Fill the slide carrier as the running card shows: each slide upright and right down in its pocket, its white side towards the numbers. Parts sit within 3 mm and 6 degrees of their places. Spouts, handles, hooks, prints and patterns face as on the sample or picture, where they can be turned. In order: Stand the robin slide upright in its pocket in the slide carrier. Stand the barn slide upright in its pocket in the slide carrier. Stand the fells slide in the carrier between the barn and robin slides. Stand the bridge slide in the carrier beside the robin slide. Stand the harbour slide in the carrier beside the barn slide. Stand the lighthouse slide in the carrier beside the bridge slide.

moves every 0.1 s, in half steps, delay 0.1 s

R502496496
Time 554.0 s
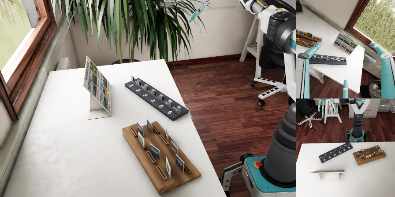C535 R540580541419556484478496597175t500404700i583548700m417548700e638589613

R498500492t500506500i495497500m505497500
R495504486498500500500t500512500i490494500m510494500
R486512471496500500500t500512500i490494500m510494500
R474522457494500498500t500511500i491495500m509495500
R466536436492502498500t500511500i490495500m510495500
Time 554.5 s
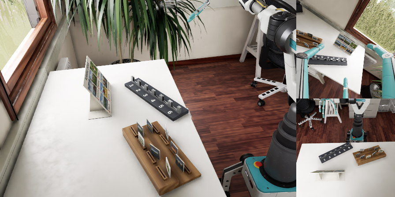C535 R539581539419556483478497597157t500415700i574542700m426542700e637590613

R454548419490502497500t500511500i490495500m510495500
R453556405490502497500t500511500i491495500m509495500
R454560399490500497500t500511500i491494500m509494500
R460560396490500497500t500511500i491494500m509494500
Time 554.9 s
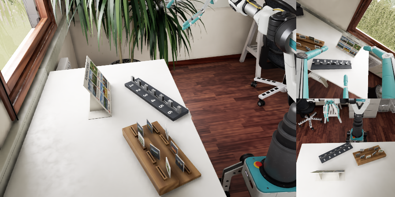C535 R532588528420556481479503598131t500429700i562536700m438536700e621591611

R466562396488502497500t500511500i490494500m510494500
R474562396488502497500t500511500i490494500m510494500e404518461
R478562397488502497500t500511500i490494500m510494500
R484562399490500497500t500511500i490494500m510494500
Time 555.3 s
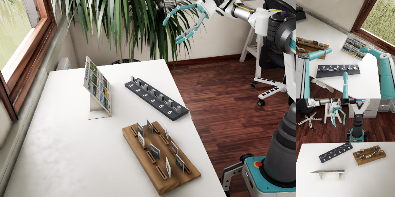C535 R526599511420556478479509597103t500443700i550529700m450529700e601594604

R490562397490500497500t500512500i490494500m510494500
R498564398490502497500t500512500i490494500m510494500
R504562398490502497500t500512500i489494500m511494500
R510562398490502495500t500512500i489494500m511494500
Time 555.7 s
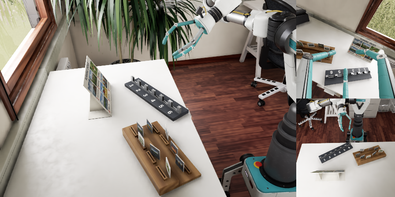C535 R523610494421556475480515597073t500458700i538522700m462522700e585598595

R516562399490500495500t500513500i489494500m511494500
R522562399490500495500t500513500i489494500m511494500
R530562399490502497500t500506500i489494500m511494500
R536562400490502497500t500506500i495497500m505497500
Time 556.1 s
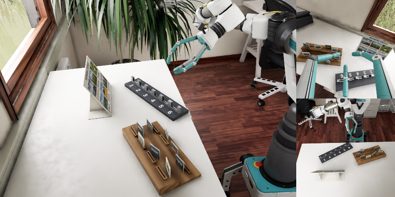C535 R525621477422557472481521596042t500475700i525514700m475514700e570604581

R542562400490502497500t500501500
R548562401488500495500t500512497i488493496m512493496e449540403
R554562399488500495500t500502499i498499499m502499499e449510401
R562562399490500495500t500509497i488493496m512493496e448478395
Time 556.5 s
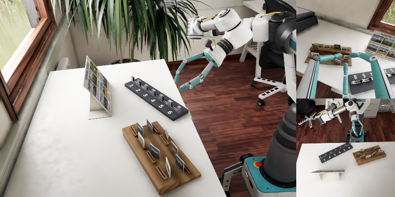C535 R532633459424556469483528594019t500484698i514508698m487508698e556612559

R566562400490502495500t500495502i505503502m495503502e446454385
R574562402490502495500e449444369
R578562402490502495500e456442355
R584562403490500495500e467444342
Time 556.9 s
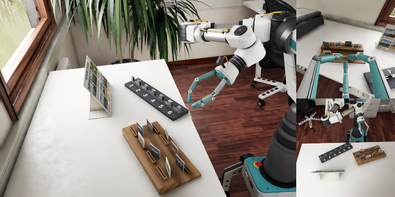C535 R541642444424556467484534593021t500482699i514508699m486508699e549606543

R587562405490500493500e481446333
R585556415490500493500e495448339
R578548426492502494500e506452350
R563536445492502496500e510462384
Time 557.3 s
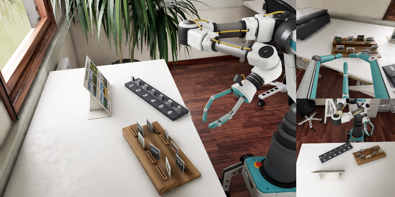C535 R555653428426556463485540591026t500481700i517510699m483510699e545597514

R546526461e511472418
R527514477496500498500e508484458
R515506489
hold
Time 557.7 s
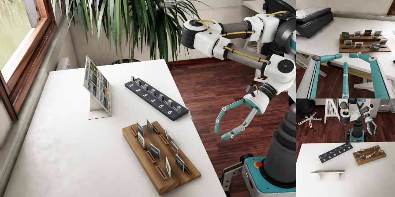C535 R563658421427556462487543589026t500481700i517510699m483510699e547592497

hold
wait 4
R502498496
hold
hold
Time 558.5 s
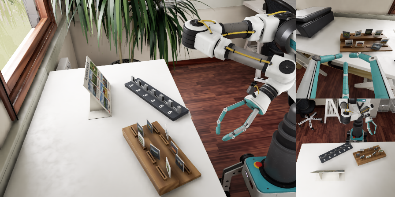C535 R564658420427557462487543589026t500481700i517510699m483510699e547592496

hold
hold
R500498498496500496500e497490514
R494498496492502492500e495482526
R484496493485504483500e493476550
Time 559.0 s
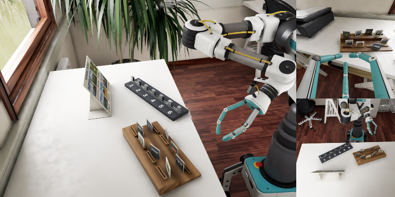C535 R564658420428557461487544589026t500481700i517510699m483510699e547591497

R474494491477506477500e490488578
R465494486472508470500e486506603
R457496484470508466500e490524616
R453496481470508462500e496532616
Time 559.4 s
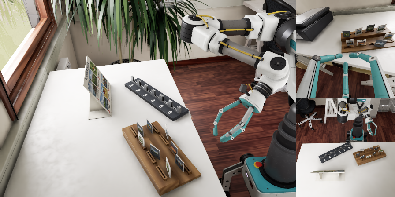C535 R560658418433560457496554584026t500481700i517510699m483510699e545589506

R451496479470510462500e500534610
R449494479472510460500
R449494477474512460500
R449494477476512461500e510556581
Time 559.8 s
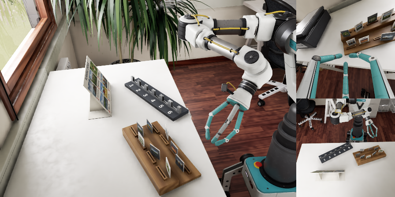C535 R553658415444566450513567573026t500481700i517510699m483510699e545594523

R449496477478512459500
R447496477478512459500
R447496479480514457500
R449496477482514457500
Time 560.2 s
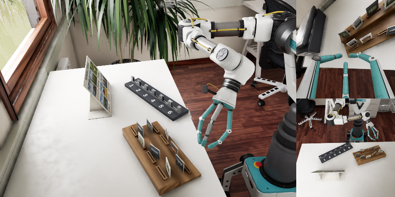C535 R545658411457571445535570563026t500481700i517510699m483510699e546602534

R449496477484516457500
R447496477486516457500
R449496477488516457500
R449496477490516455500
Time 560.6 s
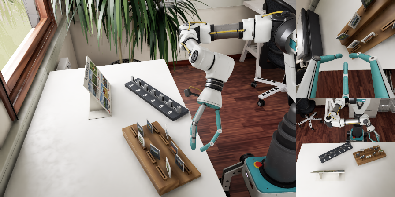C535 R537658407470575442557563552026t500481700i517510699m483510699e548608537

R449496475492518456500
R449494475494518456500
R449496475496520456500
R449496475498520458500
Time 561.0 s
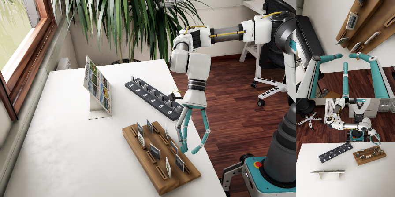C535 R529658404484579440576548543026t500481700i517510699m483510699e548612534

R449498475500520458500
R451496475502520458500
R453496475502522458500
R459496478504522458500
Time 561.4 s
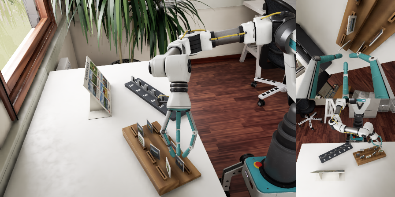C535 R521657400497581441590527534026t500481700i517510699m483510699e547614526

R465496482506522462500
R475496487508516470500
R484496491505512478500
R494498494
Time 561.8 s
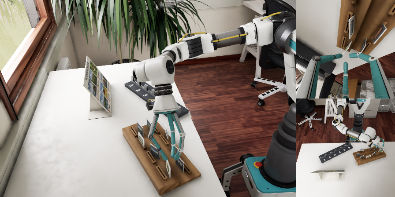C535 R515657397509582444597505523026t500481700i517510699m483510699e546614517

hold
hold
R502498498
hold
hold
